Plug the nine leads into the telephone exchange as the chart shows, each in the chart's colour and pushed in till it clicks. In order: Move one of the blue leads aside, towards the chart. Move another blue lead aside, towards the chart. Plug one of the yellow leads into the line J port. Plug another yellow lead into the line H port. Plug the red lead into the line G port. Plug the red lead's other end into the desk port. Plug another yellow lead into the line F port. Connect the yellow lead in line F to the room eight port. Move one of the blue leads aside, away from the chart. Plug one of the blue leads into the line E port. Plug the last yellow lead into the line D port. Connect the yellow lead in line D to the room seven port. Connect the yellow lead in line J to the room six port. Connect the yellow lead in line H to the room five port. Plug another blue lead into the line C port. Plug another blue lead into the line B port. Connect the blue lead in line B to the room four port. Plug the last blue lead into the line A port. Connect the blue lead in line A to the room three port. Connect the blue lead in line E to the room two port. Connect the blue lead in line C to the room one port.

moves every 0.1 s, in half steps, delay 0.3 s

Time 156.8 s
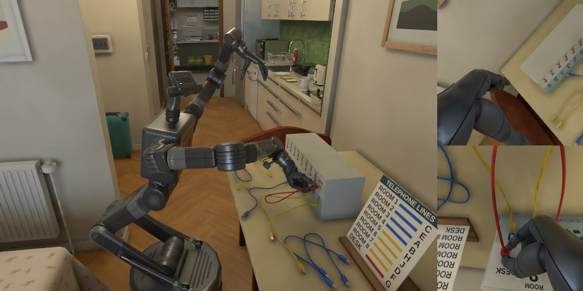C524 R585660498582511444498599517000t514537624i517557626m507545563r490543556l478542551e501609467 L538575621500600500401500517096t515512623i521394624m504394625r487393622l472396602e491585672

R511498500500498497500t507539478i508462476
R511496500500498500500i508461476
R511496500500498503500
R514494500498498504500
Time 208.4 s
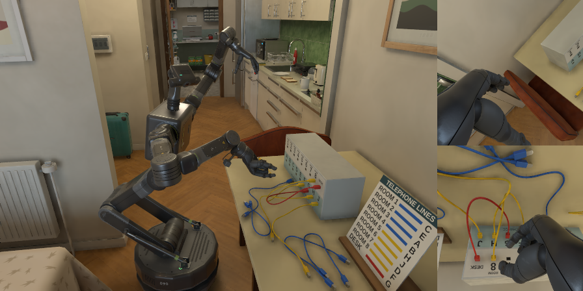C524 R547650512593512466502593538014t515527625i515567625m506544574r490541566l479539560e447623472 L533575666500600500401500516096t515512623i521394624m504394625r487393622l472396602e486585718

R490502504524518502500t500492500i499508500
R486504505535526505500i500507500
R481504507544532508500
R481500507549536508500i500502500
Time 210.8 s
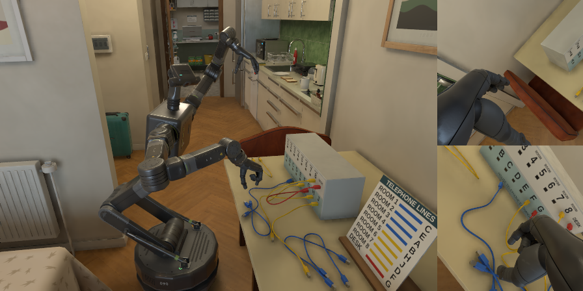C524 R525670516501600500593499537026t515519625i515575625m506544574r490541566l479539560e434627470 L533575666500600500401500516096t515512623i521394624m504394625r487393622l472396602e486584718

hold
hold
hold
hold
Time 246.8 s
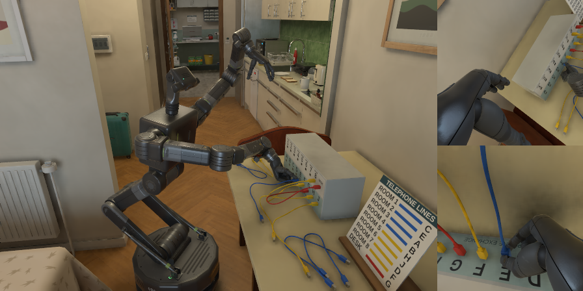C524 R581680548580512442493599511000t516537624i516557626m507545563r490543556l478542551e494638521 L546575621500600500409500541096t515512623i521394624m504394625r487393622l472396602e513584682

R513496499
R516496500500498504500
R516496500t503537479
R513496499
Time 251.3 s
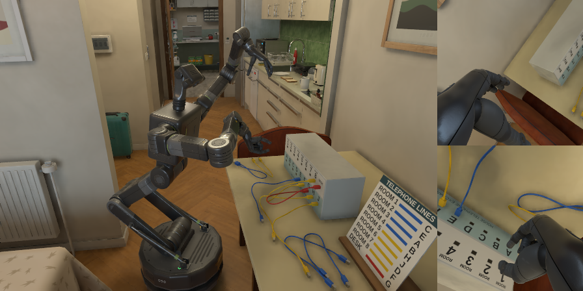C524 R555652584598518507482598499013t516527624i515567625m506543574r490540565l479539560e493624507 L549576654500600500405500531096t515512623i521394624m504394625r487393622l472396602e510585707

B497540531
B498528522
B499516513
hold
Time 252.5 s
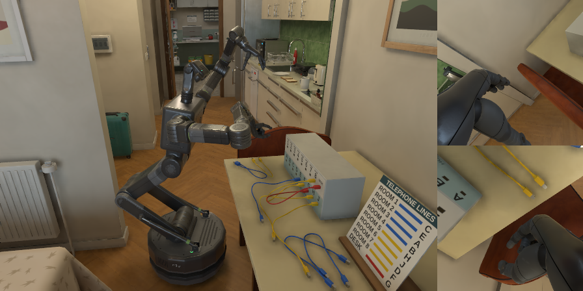C524 R563652630596518521482598496013t516527624i515567625m506543574r490540565l479539560e516624548 L547575698500600500401500516096t515512623i521394624m504394625r487393622l472396602e500584749

R488502493484500525500
R483500492478500539500
R478500489475500551500
R475496486479498558500 L497496497
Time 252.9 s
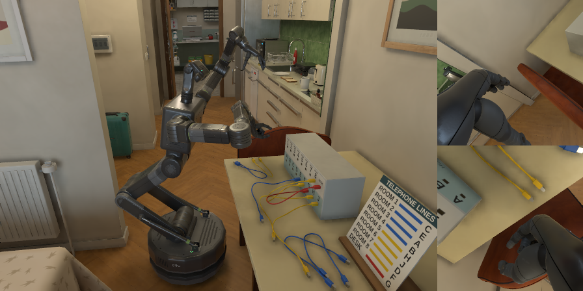C524 R562652629595525520476597492013t516527624i515567625m506543574r490540565l479539560e516624549 L547575698500600500401500516096t515512623i521394624m504394625r487393622l472396602e500584749

R475496484484498561500e507470531
R477496484488498561500e501456527
R475498484492496560500e496446524
R473506485499496563500e495456518
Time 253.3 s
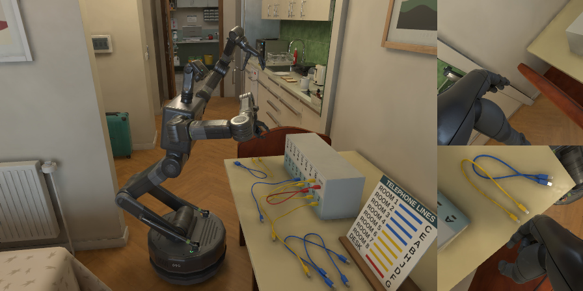C524 R557654627578561515443579477013t516527624i515567625m506543574r490540565l479539560e518618555 L547575698500600500401500516096t515512623i521394624m504394625r487393622l472396602e500585749

R475514484507500562500e502490514
R476528482517502560500e508530500
R474544482522502558500e509560487
R474560482529502552500e506578476
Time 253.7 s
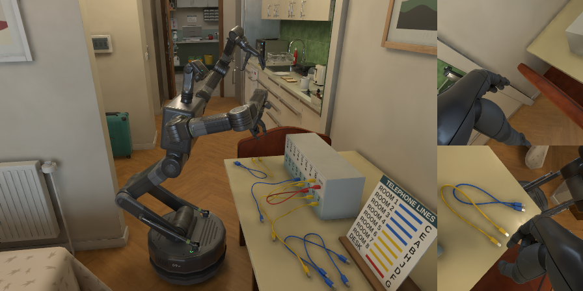C524 R550656623537592514412540473013t516527624i515567625m506543574r490540565l479539560e517608560 L547575698500600500401500516096t515512623i521394624m504394625r487393622l472396602e500584749

R477566484533504545500e500584471
R480556487527504532500e497570474
R485540490520504519500e495548481
R493520496511502509500
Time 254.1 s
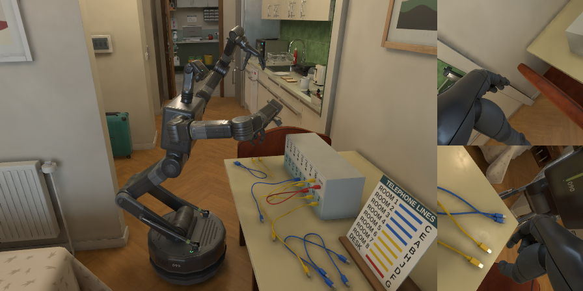C524 R544668620500594533402508479013t516527624i515567625m506543574r490540565l479539560e519623555 L547575698500600500401500516096t515512623i521394624m504394625r487393622l472396602e500584749

hold
hold
R498498499
Rt499499500
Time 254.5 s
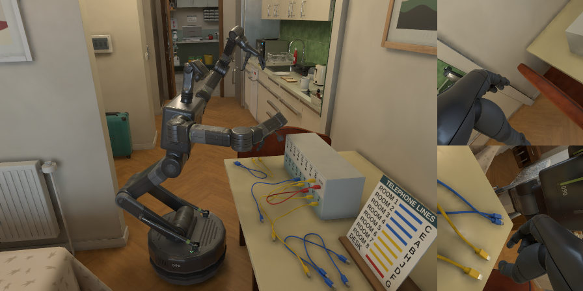C524 R542674620492590542402500482013t516527624i515567625m506543574r490540565l479539560e518630553 L547575698500600500401500516096t515512623i521394624m504394625r487393622l472396602e499584749

R497510497510504499500
R497522497521508502500
R496532495530510502500
R496538495534512503500
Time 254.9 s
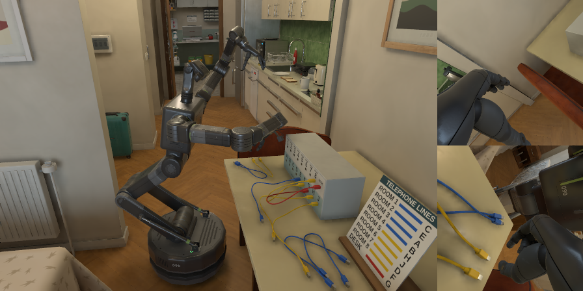C524 R542674620492590543402500482014t515527624i515567625m506543574r490540565l479539560e518630553 L547575698500600500401500516096t515512623i521394624m504394625r487393622l472396602e499584749

R496542495534514503500
R496544495532512504500e474548468
R497540497523508502500
R497536497517506502500
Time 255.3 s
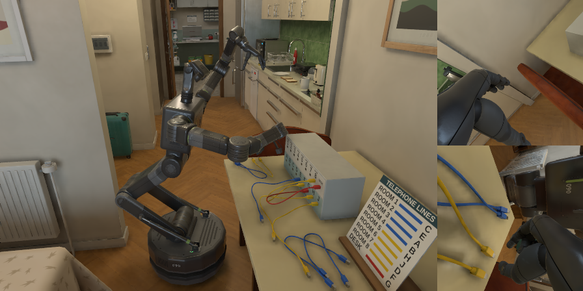C524 R542681620495578562400501490014t515526624i515567625m506543574r490540565l479539560e514639546 L547575698500600500401500516096t515512623i521394624m504394625r487393622l472396602e500584749

R498524499511504501500
R498514499
R498504499502500499500
R498500499
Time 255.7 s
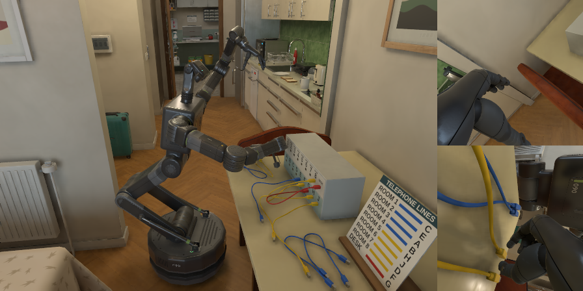C524 R542690620498567574400500496014t515526624i515567625m506543574r490540565l479539560e509648541 L547575698500600500401500516096t515512623i521394624m504394625r487393622l472396602e500585749

hold
Rt500503500i500497500
Rt500505500i500495500
Rt500505500
Rt500505500i500495500
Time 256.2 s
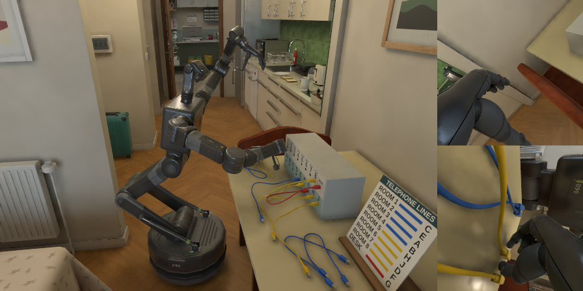C524 R542691620498566575400500497014t515527624i515567625m506543574r490540565l479539560e508650540 L547575698500600500401500516096t515512623i521394624m504394625r487393622l472396602e500585749

Rt500505500i501495500
Rt500504500i501495500
Rt500505500i501495500
Rt500504499i500496499
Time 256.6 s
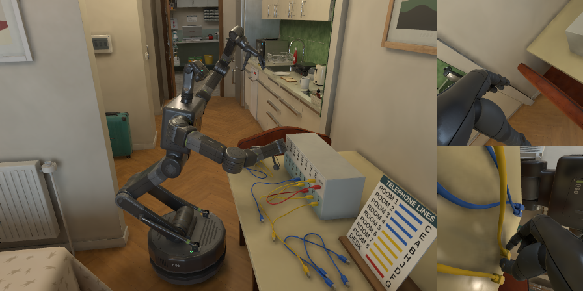C524 R542691620498566575400500497004t515533625i515561626m506543574r490540565l479539560e508650540 L547575698500600500401500516096t515512623i521394624m504394625r487393622l472396602e500585749

Rt501514495i502486495m500500498r500501498l500500498
Rt503523490i504477489m500500497r500500497l500500497
Rt503526489i505475488m500500497r500500497l501500497
Rt503526489i505474488m500500497r500500497l501501497
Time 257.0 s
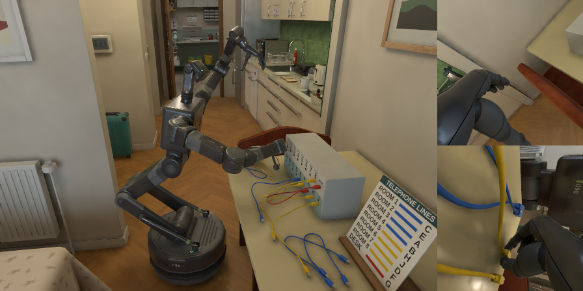C524 R542691620498566575400500497001t515535625i516559626m506543574r490540565l479539560e509650540 L547575698500600500401500516096t515512623i521394624m504394625r487393622l472396602e500585749

Rm500500497r500500497
Ri505475488m500500497l500500498
Rm500500497r500501497l500500498
R498494499t504527488i505474487m500500497l500500498
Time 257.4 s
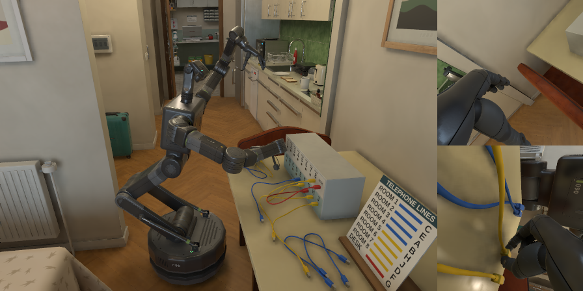C524 R542691620498566575400500497000t515536624i516557625m506544569r490540561l479540555e509650540 L547575698500600500401500516096t515512623i521394624m504394625r487393622l472396602e500585749

R499466496t504528487i506473486m500500497r500501497l500501498
R500432492m500500497r500501498l500501498e501468489
R499396488500504500500m500500497l500501498e499450482
R496374487500510500500i506472486m500501498r500501499e496442476
R496362485500516500500m500501498r499501499l500501499e491438474
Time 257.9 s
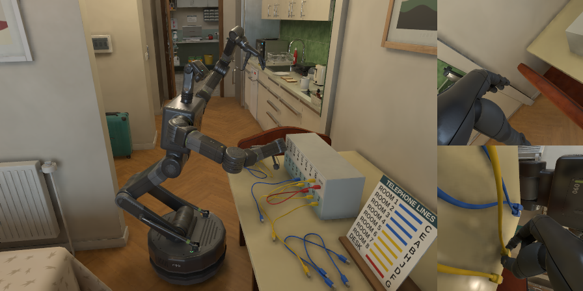C524 R542688620498566575400500497000t515537624i516557625m506544566r490541558l479540553e509649540 L547575698500600500401500516096t515512623i521394624m504394625r487393622l472396602e500585749

R496360485502520499500e486440473
R495360483514522498500e478454467
R495364483528524496500e471488464
R495366483536526494500e473514468
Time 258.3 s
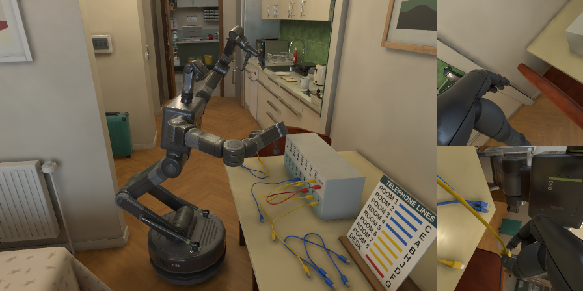C524 R542663617503566575400501504000t515537624i516557625m506545563r490542556l478541551e507637535 L547575698500600500401500516096t515512623i521394624m504394625r487393622l472396602e499584749

R495366483539528491500e477524475
R495368483539530489500e478520479
R493366483536530488500e483514484
R493366481536530486500e483504484
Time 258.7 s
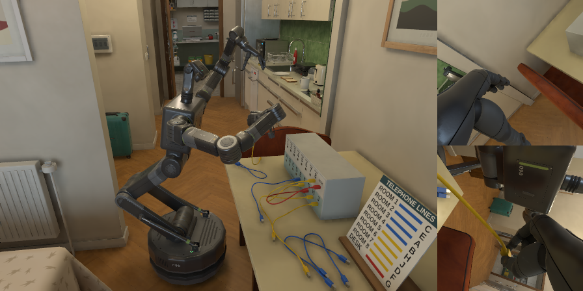C524 R542633614519553583402501522000t515537624i516557625m506545563r489542556l478542551e502633528 L547575698500600500401500516096t515512623i521394624m504394625r487393622l472396602e500585749

R493370475535532484500e486506487
R492376457532534481500
R490388434526534482500
R485408409518534489500e447476457
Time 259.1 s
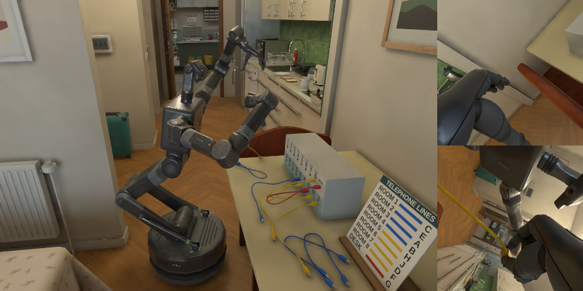C524 R542600610545524586411501546000t515537624i516557625m506545563r489542556l478542551e497635523 L547575698500600500401500516096t515512623i521394624m504394625r487393622l472396602e500584749

R484432388507534494500e432474450
R482458374501536498500e422482449
R482480368497536497500e412492452
R482494368492540494500e407494457
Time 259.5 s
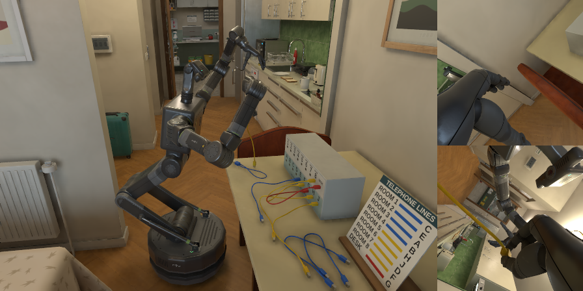C524 R541578593567506574426500567000t515537624i516557625m506545563r489542556l478542551e486630515 L547575698500600500401500516096t515512623i521394624m504394625r487393622l472396602e500585749

R481496370487546491500e403492463
R481498370481548491500e405490470
R481498370478550489500e411488479
R482498374476550490500e423490486
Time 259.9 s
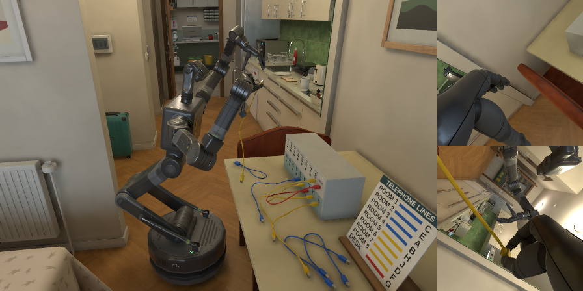C524 R538574568583505556444504583000t515537624i516557625m506545563r489542556l478542551e472629507 L547575698500600500401500516096t515512623i521394624m504394625r487393622l472396602e500584749

R483498372475550490500e433490491
R485498371473548493500e445490495
R486506375471548493500
R490540397468548498500
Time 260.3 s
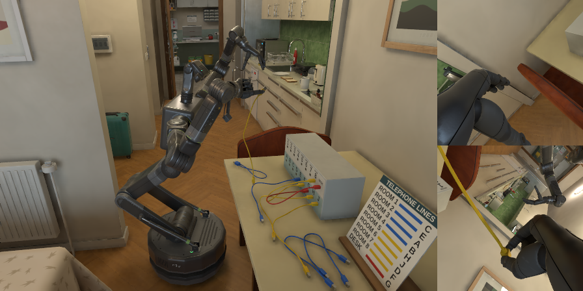C524 R535574538598504521478521595000t515537624i516557625m506545563r489542556l478542551e453627502 L547575698500600500401500516096t515512623i521394624m504394625r487393622l472396602e500585749

R496574426466546503500
R506604476463540514500
R515618525461532525500
R528618563460524530500
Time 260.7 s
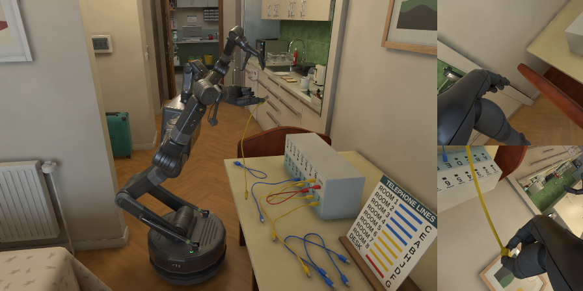C524 R532577510599500486513541590000t515537624i516557625m506545563r489542556l478542551e439626501 L547575698500600500401500516096t515512623i521394624m504394625r487393622l472396602e500584749

R537610583460520530500
R544598592461516525500
R544592594461514523500
R543592594461512523500e643536506
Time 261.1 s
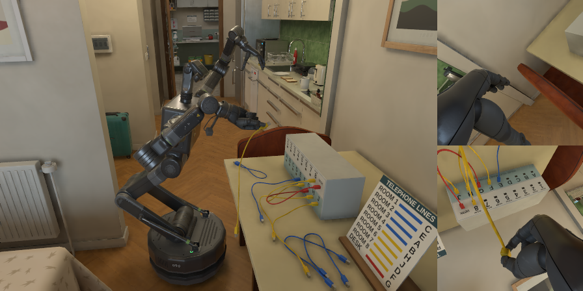C524 R535602511592506461525568569000t515537624i516557625m506545563r489542556l478542551e427625503 L547575698500600500401500516096t515512623i521394624m504394625r487393622l472396602e500584749

R539594589461510523500e638528520
R531600583461506525500e629530533
R527610576464504527500e620538544
R522616564465504524500e598544546
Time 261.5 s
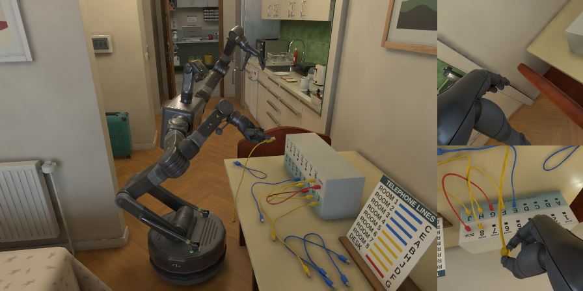C524 R544624530586509449517588544000t515537624i516557625m506545563r489542556l478542551e452632502 L547575698500600500401500516096t515512623i521394624m504394625r487393622l472396602e500584749

R522620556468502519500
R534622549472502512500
R551616542478500504500
R574598534485500500500
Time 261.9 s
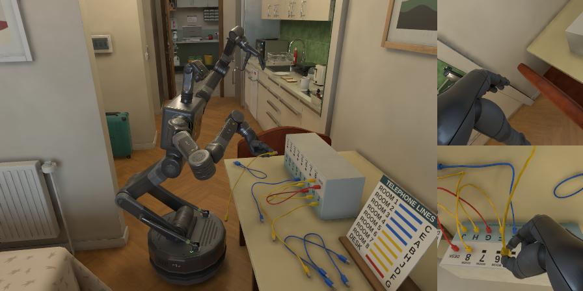C524 R551647546582509443500599517000t515537624i516557625m506545563r489542556l478542551e477640510 L547575698500600500401500516096t515512623i521394624m504394625r487393622l472396602e500584749

R586580524
R575554515
R553528504500498500500
R527510499
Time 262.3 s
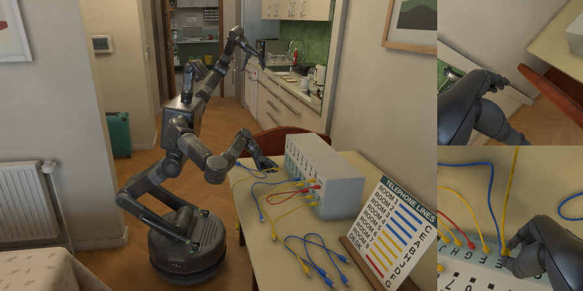C524 R562672556581503441496600500000t515537624i516557625m506545563r489542556l478542551e490652521 L547575698500600500401500516096t515512623i521394624m504394625r487393622l472396602e500584749

hold
hold
hold
hold
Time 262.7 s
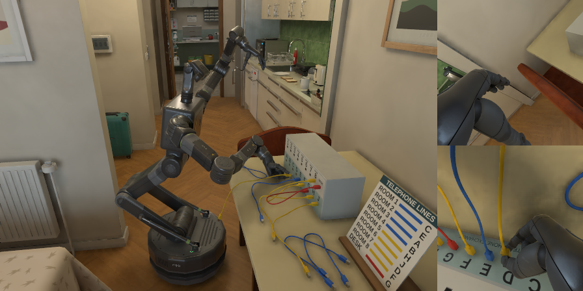C524 R574680558581503441496600498000t515537624i516557625m506545563r489542556l478542551e495655527 L547575698500600500401500516096t515512623i521394624m504394625r487393622l472396602e500584749

hold
hold
R500498500e505486496
Re511464493
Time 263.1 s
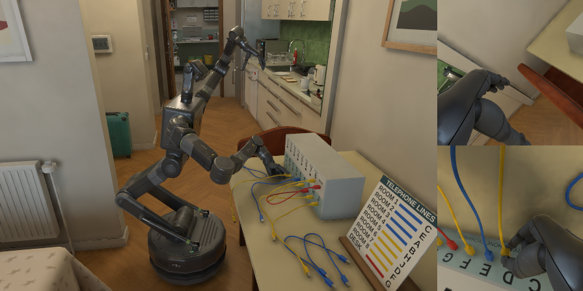C524 R574680558581503442496600499000t515537624i516557625m506545563r489542556l478542551e495655527 L547575698500600500401500516096t515512623i521394624m504394625r487393622l472396602e500584749

Re512448492
Re513442494
Re513442496
Re515442500
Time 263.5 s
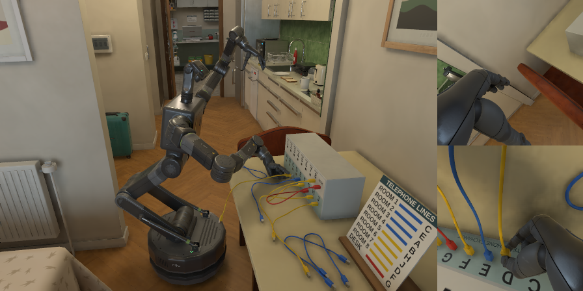C524 R574680558581503442496600499000t515537624i516557625m506545563r489542556l478542551e496652526 L547575698500600500401500516096t515512623i521394624m504394625r487393622l472396602e500585749

Re513442503
Re512440507
Re510448508
hold
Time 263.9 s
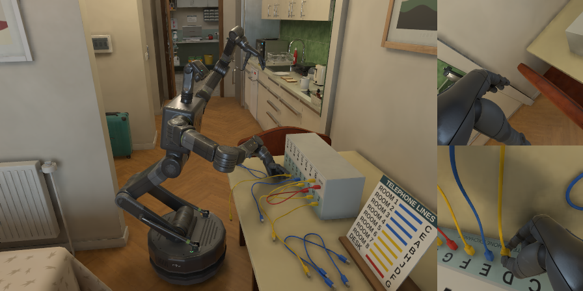C524 R574680558581503442496600499000t515537624i516557625m506545563r489542556l478542551e500636526 L547575698500600500401500516096t515512623i521394624m504394625r487393622l472396602e500585749

hold
hold
hold
Rt504527488r500501500
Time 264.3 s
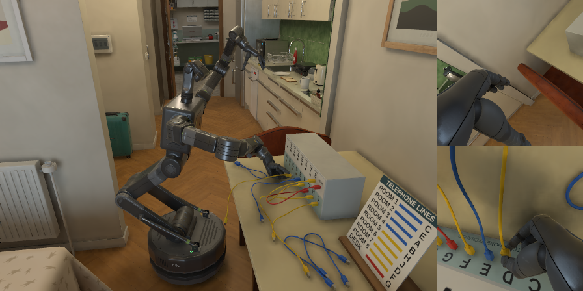C524 R574680558581503442496600499000t515537624i516557625m506545563r489542556l478542551e501630527 L547575698500600500401500516096t515512623i521394624m504394625r487393622l472396602e500585749

hold
hold
hold
hold
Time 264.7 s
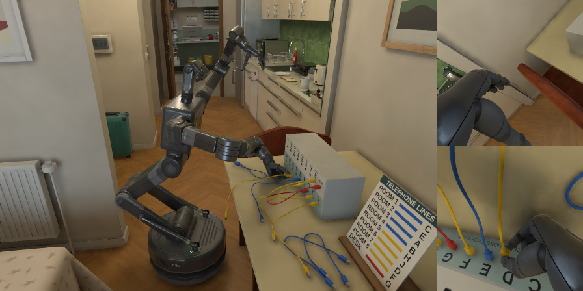C524 R574680558581503442496600499000t515537624i516557625m506545563r490542556l478542551e501630527 L547575698500600500401500516096t515512623i521394624m504394625r487393622l472396602e500584749

hold
hold
hold
hold
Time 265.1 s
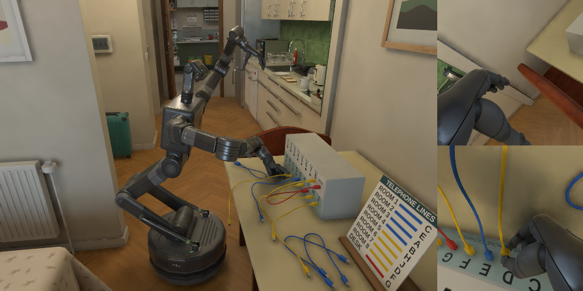C524 R574680558581503442496600499000t515537624i516557625m506545563r490543556l478542551e501630527 L547575698500600500401500516096t515512623i521394624m504394625r487393622l472396602e500584749

hold
hold
hold
hold
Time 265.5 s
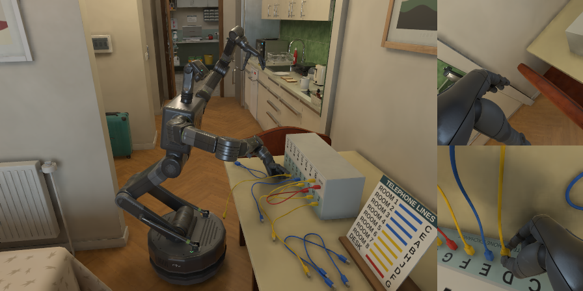C524 R574680558581503442496600499000t515537624i516557625m506545563r490543556l478542551e501630527 L547575698500600500401500516096t515512623i521394624m504394625r487393622l472396602e500584749

hold
hold
hold
hold
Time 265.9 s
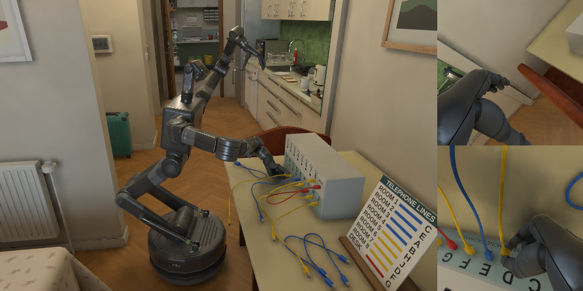C524 R574680558581503442496600499000t515537624i516557625m506545563r490543556l478542551e501630527 L547575698500600500401500516096t515512623i521394624m504394625r487393622l472396602e500584749

hold
hold
hold
R501498504505502496500
